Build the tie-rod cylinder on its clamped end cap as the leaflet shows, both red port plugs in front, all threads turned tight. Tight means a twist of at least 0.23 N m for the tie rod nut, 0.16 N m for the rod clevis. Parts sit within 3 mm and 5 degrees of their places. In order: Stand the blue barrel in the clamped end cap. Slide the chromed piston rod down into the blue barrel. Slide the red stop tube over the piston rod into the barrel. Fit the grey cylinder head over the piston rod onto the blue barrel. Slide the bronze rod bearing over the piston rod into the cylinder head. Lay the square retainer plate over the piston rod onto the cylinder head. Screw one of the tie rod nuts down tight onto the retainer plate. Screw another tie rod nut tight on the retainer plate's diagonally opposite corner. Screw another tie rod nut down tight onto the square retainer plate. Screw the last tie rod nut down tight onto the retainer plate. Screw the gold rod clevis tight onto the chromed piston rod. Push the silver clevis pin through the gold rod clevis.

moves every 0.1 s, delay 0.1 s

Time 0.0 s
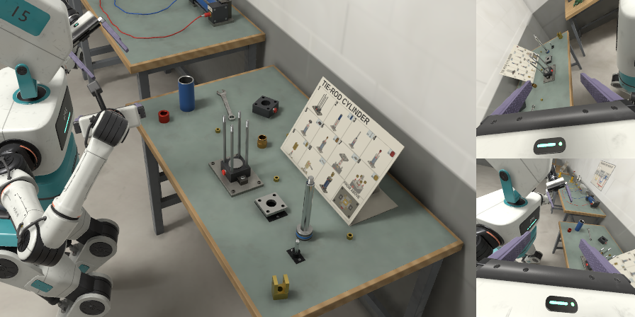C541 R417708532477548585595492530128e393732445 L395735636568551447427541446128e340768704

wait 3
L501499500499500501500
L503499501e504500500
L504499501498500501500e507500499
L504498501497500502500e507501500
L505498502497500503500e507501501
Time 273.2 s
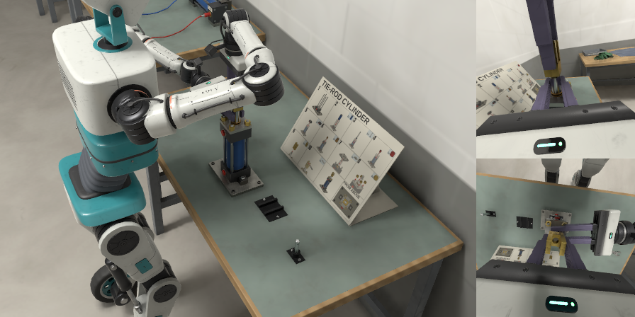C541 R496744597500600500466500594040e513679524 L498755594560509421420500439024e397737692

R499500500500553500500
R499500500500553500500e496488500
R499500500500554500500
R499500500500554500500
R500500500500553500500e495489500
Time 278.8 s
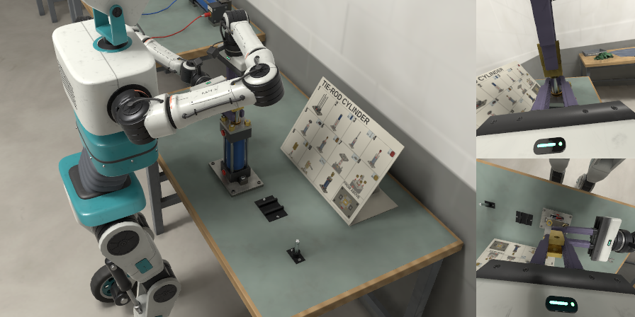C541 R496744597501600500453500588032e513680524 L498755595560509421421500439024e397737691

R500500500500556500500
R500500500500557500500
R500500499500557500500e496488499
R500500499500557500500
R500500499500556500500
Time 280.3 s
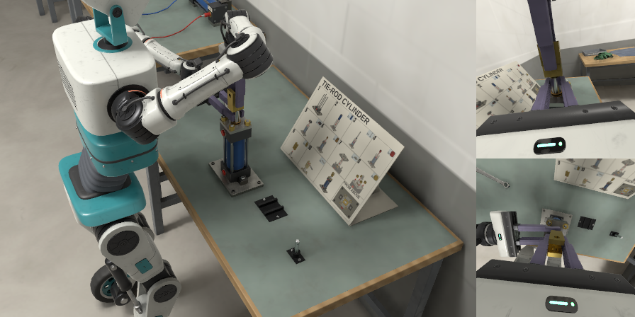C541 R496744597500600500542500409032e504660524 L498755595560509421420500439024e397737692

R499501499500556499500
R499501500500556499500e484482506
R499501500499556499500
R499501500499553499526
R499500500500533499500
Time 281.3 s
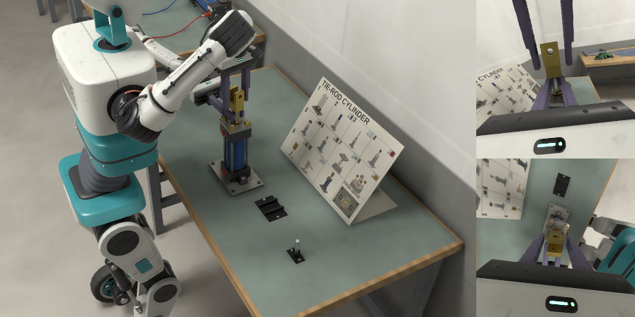C541 R496745597500600500420500440058e494649527 L498755595560509421421500439024e397737692

hold
R501500501500476500500
R501500501500452500500
R501500500500444500500
R500500500500444500500e512514495
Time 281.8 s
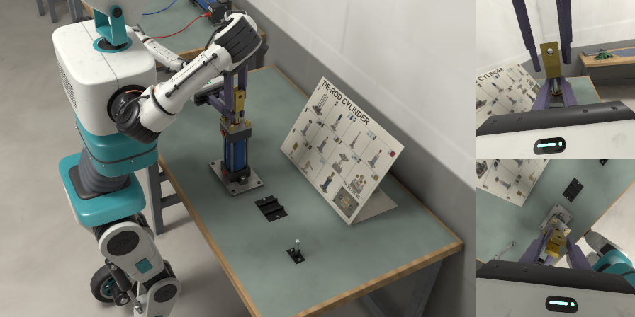C541 R496745597500600500455500411058e497652526 L498755595560509421421500439024e397737692

R500500500500444500500
R500500500500443500500
R500501500499443500500
R500501500499444500500e509513499
R500500500500444501500
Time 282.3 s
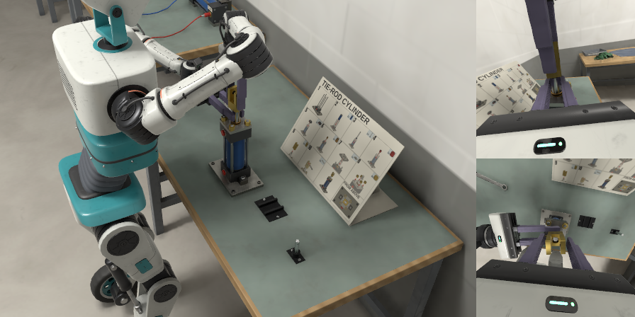C541 R496745597501600499557499418058e504661524 L498755595560509421421500439024e397737692

R500500500500444501500
R500500500500444500500
R500500500500444500500e505511500
R500500500500443500500
R500501501500443500500
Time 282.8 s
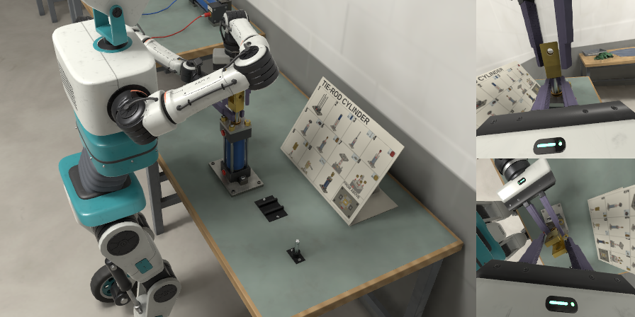C541 R496744597501600500599499510058e508668524 L498755595560509421421500439024e397737692

R500500500499444500500
R500500500499444500500e504509501
R500500500500444500500
R500501500500443500500
R500501500499443501500
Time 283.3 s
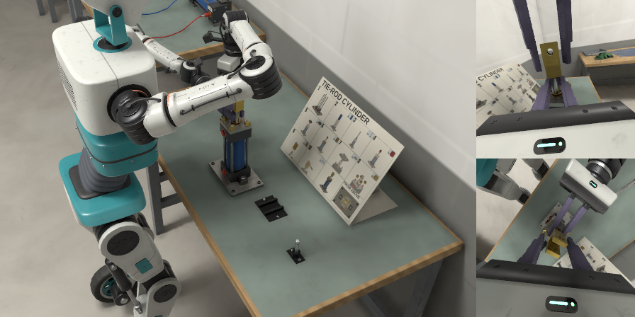C541 R496744597501600500539499592058e511675524 L498755595560509421421500439024e397737692

R500500500499444500500e503509501
R500500501500444500500
R500500500500447500460
R501500500500467500460e501503501
R501500500499489500460
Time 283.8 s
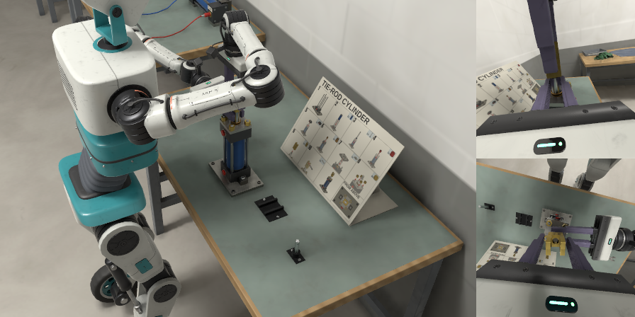C541 R496745597500600500443500582058e513681524 L498755595560509421421500439024e397737692

hold
R500500500500500500460
R500500500500500500490
R500500500500504500490
R500500500500524500490
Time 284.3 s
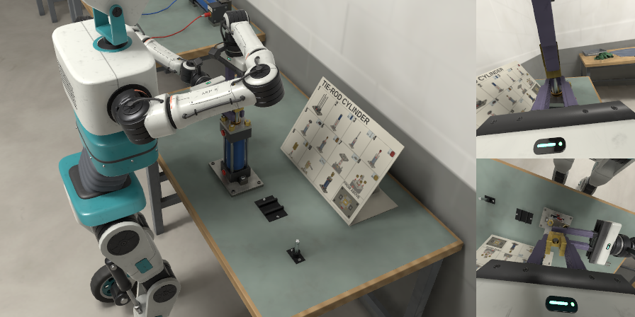C541 R496744597500600500440500580040e513680524 L498755595561509421421500439024e397737691

R500501500500545500500
R500501500500555500500e496489499
R500501500500557499500
R501501500500557499500
R501501499500556500500
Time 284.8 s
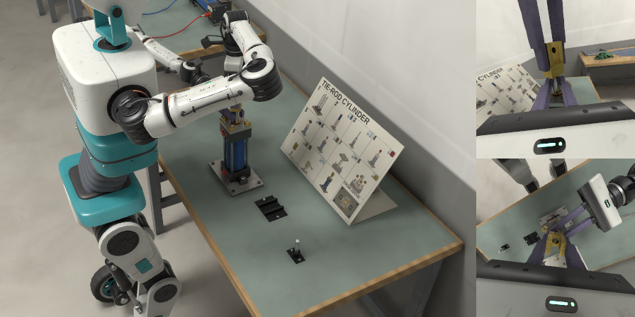C541 R496745597500600500524500597040e512677524 L498755595560509421421500439024e397737692

R501501499500556499500e496488499
R500501499500556499500
R500501499500557499500
R500501499500557499500e494487500
R500501499500556500500
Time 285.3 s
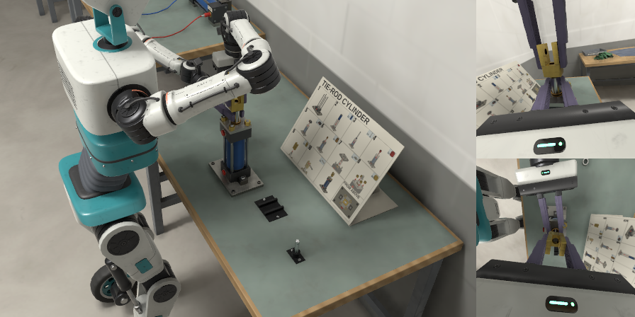C541 R496745597500600500597500526040e510671524 L498755594560509421420500439024e397737692

R500501499500556499500
R499501499500556499500e492485501
R499501499500556500500
R499501499500557500500
R499501499500557500500e490484503
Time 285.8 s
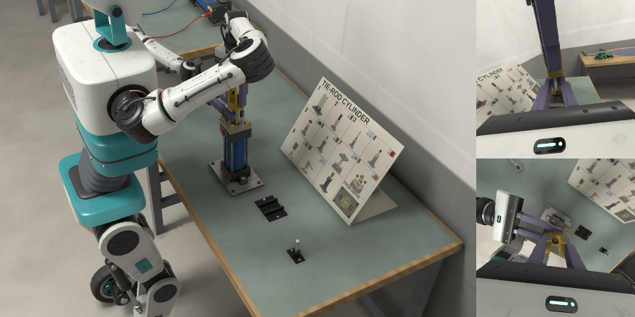C541 R496745597500600500569500428040e506664524 L498755594560509421420500439024e397737692

R499501499499556500500
R498501499500556500500
R498501499500556499500
R498501500499556500500e485482506
R499501500500557500500
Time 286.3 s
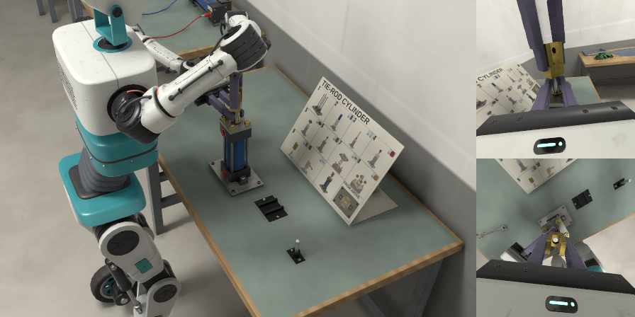C541 R496745597500600500470500405040e501656525 L498755595560509421420500439024e397737692

R498501500500553500518
R499500500500532500500
R499500500500511500500
hold
hold
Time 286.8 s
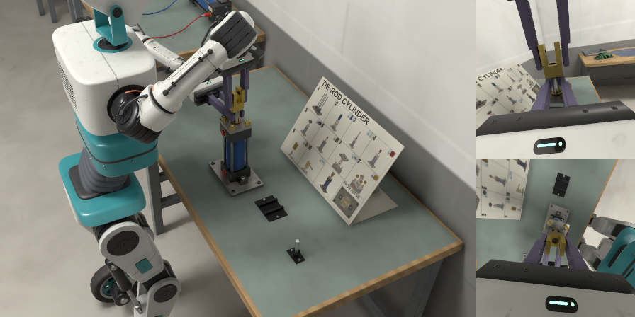C541 R496745597500600500420500440057e495650527 L498755595560509421420500439024e397737692

R500500501
hold
hold
hold
R500500500499476500500
R500500500499452500500
